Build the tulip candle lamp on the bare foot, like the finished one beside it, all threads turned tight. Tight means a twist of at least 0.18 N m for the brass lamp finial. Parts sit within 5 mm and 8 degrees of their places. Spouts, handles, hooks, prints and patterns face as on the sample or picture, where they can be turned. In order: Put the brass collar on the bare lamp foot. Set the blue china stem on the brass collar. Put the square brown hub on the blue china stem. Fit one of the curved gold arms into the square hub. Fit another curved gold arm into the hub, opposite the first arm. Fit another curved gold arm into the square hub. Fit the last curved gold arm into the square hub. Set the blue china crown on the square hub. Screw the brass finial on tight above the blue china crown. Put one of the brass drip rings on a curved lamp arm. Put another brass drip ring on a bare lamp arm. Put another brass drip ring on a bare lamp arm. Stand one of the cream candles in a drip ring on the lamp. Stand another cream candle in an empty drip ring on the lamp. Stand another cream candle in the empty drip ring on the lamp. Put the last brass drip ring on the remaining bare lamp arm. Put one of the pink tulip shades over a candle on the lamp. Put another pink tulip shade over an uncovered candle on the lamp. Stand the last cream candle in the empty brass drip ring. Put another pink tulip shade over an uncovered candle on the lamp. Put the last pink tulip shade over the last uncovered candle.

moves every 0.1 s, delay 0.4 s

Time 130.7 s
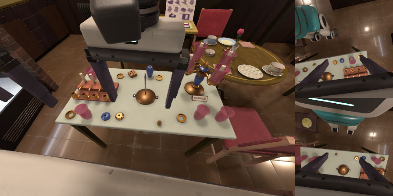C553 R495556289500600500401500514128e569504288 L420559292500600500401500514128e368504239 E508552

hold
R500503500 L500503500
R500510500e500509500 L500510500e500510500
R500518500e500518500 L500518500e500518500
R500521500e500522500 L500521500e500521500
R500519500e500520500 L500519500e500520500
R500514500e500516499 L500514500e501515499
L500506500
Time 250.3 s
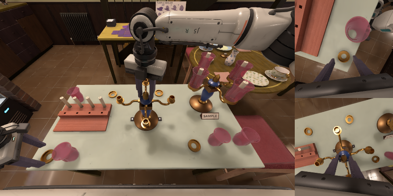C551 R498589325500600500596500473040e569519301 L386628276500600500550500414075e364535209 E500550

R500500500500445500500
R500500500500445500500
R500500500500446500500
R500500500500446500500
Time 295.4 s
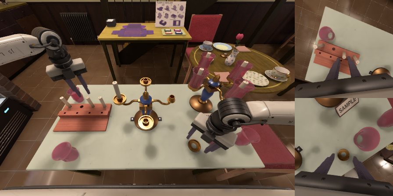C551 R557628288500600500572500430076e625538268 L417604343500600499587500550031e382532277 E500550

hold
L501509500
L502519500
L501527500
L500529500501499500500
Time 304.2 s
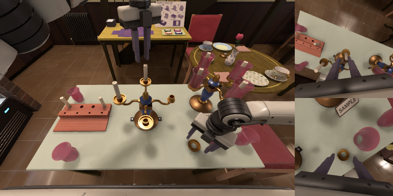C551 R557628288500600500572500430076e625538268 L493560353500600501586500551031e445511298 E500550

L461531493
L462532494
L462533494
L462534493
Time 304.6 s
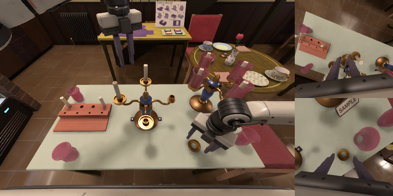C551 R557628288500600500572500430076e625538268 L476566350500600501586500551031e426512298 E500550

L463534494
L463534494
L463534494
L464533494
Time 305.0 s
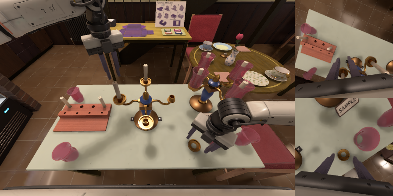C551 R557628288500600500572500430076e625538268 L459580347500600501586500551031e409520294 E500550

L470528495
L477523496
L487517498
L496512500
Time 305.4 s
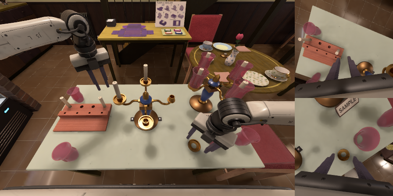C551 R557628288500600500572500430076e625538268 L443595344500600500586500551031e395527288 E500550

L500507500e501499501
hold
hold
hold
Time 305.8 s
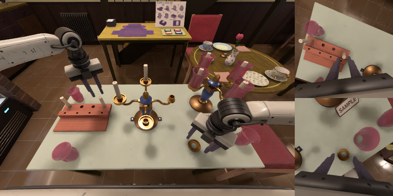C551 R557628288500600500572500430076e625538268 L435604343500600500586500551031e389532283 E500550

hold
L500509500
L500519500
L500527500
L500529501
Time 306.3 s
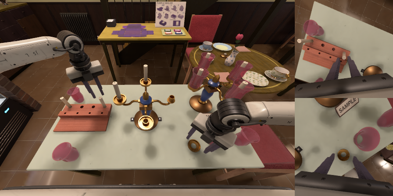C551 R557629288500600500572500430076e625538268 L435606343500600500586500551031e389532284 E500550

L500524500
L500515499
L500507500
hold
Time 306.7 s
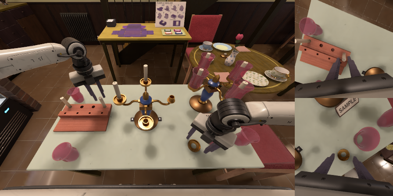C551 R557629288500600500572500430076e625538268 L435613343500600500586500551031e389535284 E500550

hold
L501500500500501500469
hold
L500500500
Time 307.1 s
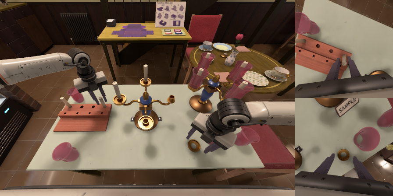C551 R557629288500600500572500430076e625538268 L435621343500600500586500551031e390538284 E500550

hold
hold
hold
hold
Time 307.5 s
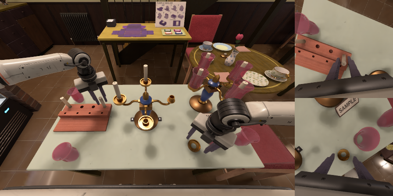C551 R557629288500600500572500430076e625538268 L435621343500600500587500550031e390538284 E500550

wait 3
L500491500
L500481500
L500470500
L500462500
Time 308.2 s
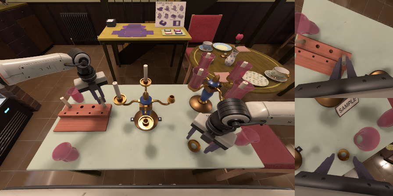C551 R557629288500600500572500430076e625538268 L435621343500600500587500550016e390538284 E500550

L501453500
L502449498
L507448495e502477499
L512449491e504475499
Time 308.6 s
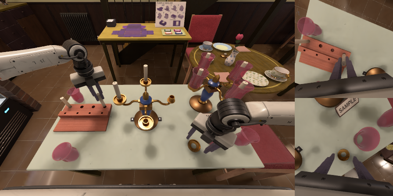C551 R557629288500600500572500430076e625538268 L435611343500600501587500550016e389536284 E500550

L517451487
R500500500 L521454484
L523455483
L523456483
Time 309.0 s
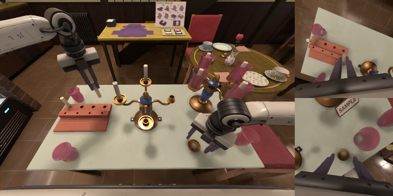C551 R557629288500600500572500430076e625538268 L437589341500600501587500550016e389527283 E500550

L524456483
L525457482e514472499
L527460480e516466496
L530464477e517464493
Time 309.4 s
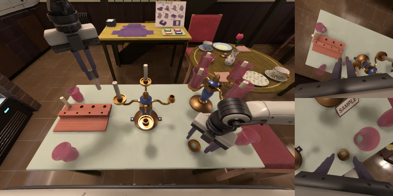C551 R557628288500600500572500430076e625538268 L446568335499600501587500550016e392517283 E500550

L535472474e519471495
L538481471e519480499
L540496470e518488503
L541509470
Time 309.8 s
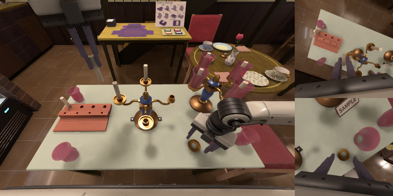C551 R557628288500600500572500430076e625538268 L457550326499600501587500550016e399505283 E500550

L539520471499500499500
L537527473
L535530474
L534531475
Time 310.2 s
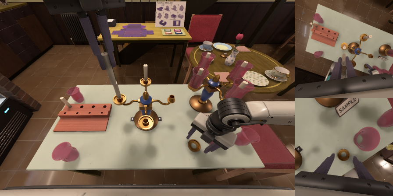C551 R557628288500600500572500430076e625538268 L474545314499600501587501550016e407495283 E500550

L530530478
L523529483
L512523491
L504515497
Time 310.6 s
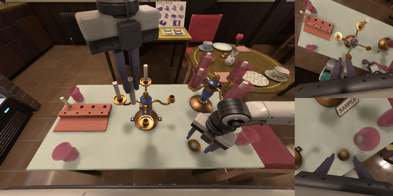C551 R557629288500600500572500430076e625538268 L490556302499600500586501550016e416495286 E500550

L500508500
hold
hold
L500500500
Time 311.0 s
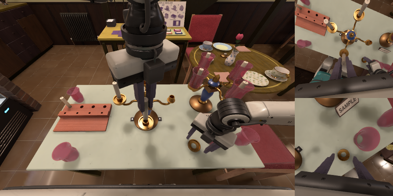C551 R557629288500600500572500430076e625538268 L498567296500600500586500550016e423497290 E500550

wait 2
L500503500
L500506500501500500500
L500508500
L500508500
L500508500
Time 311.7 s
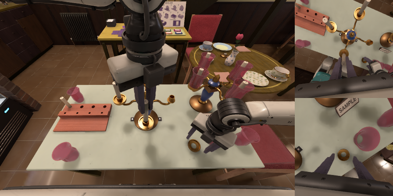C551 R557629288500600500572500430076e625538268 L498569296500600500586500550016e423498291 E500550

L500507500
L500507500
L500507500
hold
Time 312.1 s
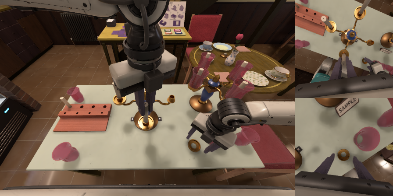C551 R557629288500600500572500430076e625538268 L498572296500600501586500550016e424498291 E500550

hold
hold
L500504500
L500507501
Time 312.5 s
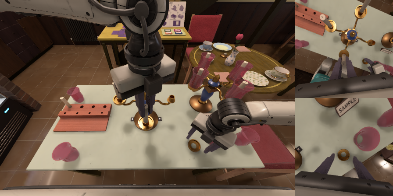C551 R557629288500600500572500430076e625538268 L498574296500600501586500550016e424499292 E500550

L500509501
L500508501
hold
hold
R500506501 L500502500500500500515
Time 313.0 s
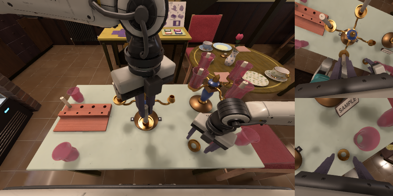C551 R557629288500600500572500430076e625538268 L498576296500600501586500550016e424500292 E500550

R500513501 L500500500
R500517500
R499518500
R499515501
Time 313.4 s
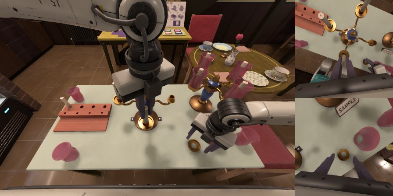C551 R557629288500600500572500430076e625538268 L498577296500600501586500550016e424501293 E500550

R500510500e498501503
R501505500
hold
hold
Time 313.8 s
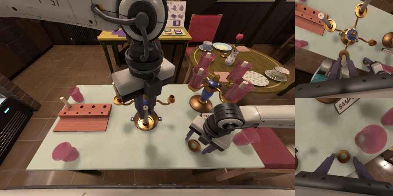C551 R557635288500600499572500430076e624541269 L498577296500600501586500550031e424501292 E500550

R500500499500500500476
hold
R500500500
hold
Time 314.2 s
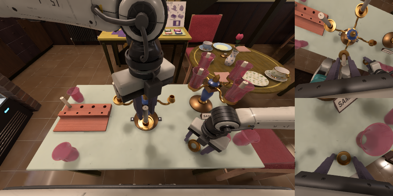C551 R557638289500600500572500430076e623541270 L498577296500600501586500550031e424501292 E500550

hold
hold
L500498500
R500500500500500500495 L500491500
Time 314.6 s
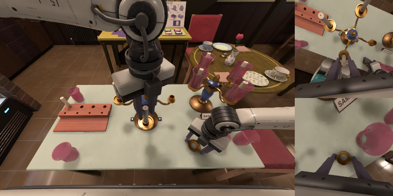C551 R557638288500600500572500430059e623541270 L498577296500600501586500550031e424501292 E500550

L500484500
L500483500
L500485500
L500492500
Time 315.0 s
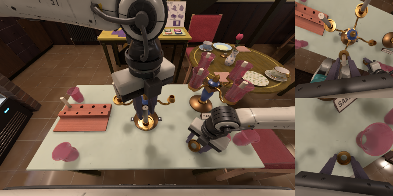C551 R557638288500600500572500430057e623541270 L498576296500600501586500550031e424500292 E500550

hold
L500500500
hold
R500499500 L500498500
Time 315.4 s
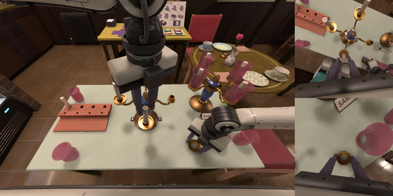C551 R557638288500600500572500430057e623541270 L498569296500600501586500550031e423498291 E500550

R500491500 L500491500500502500500
R499480501500499500500 L498483501501504501500
R493468508501498500500 L490477506502508501500
R488459515500496500500 L480476512502512501540
R484454520499495500500 L467483520502513501540
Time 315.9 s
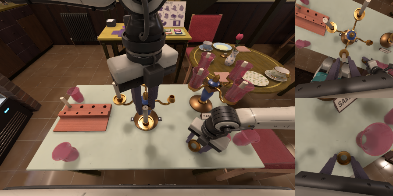C551 R557637288500600500572500430057e623541270 L498568296500600500587500550031e423498291 E500550

R482453521500495500500e486476516 L458491525502512501540
R482453521500496500500e485475517 L454496527502512501540e462510489
R483453522500496500500e484477515 L453497527503513501520e464510488
R482454523500496500500e482478515 L454499527503514501500e465513487
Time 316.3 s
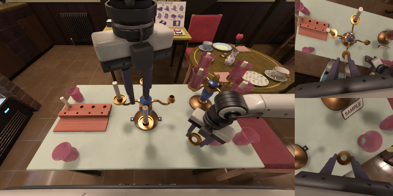C551 R553622293500600500575500433057e623536271 L492559300499600503593500537035e420495289 E500550

R481455523500496500500e480479515 L454503527503515501500e468516487
R479456525500496500500 L454507528503515501500
R478460527500495500500 L455511527503514501500
R476470529500494500500 L456515526503514501500
